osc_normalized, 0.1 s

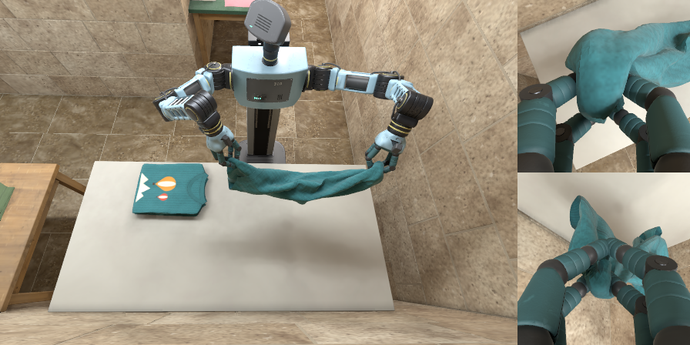R 518 -145 504, 27 32 -91, -76 65 0, 0, tips 19 -1 130, 19 7 133, -19 4 132, -19 -14 132. L 562 325 525, 51 -24 -82, -43 -91 0, 1, tips 19 5 131, 19 -12 131, -19 -2 131, -19 6 131. Base. Camera 884 -81 1226, -40 4 -91, 1 100 3

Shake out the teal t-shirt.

[0.000, 0.000, 0.064, 0.000, 0.000, 0.000, 1.00, 0.000, 0.000, 0.000, 0.000, 0.000, 0.000, 0.000, 0.000, 0.000, 0.000, 0.000, 0.000, 0.000, 0.000, 0.058, 0.000, 0.000, 0.000, 1.00, 0.000, 0.000, 0.000, 0.000, 0.000, 0.000, 0.000, 0.000, 0.000, 0.000, 0.000, 0.000, 0.000, 0.000, 0.000]
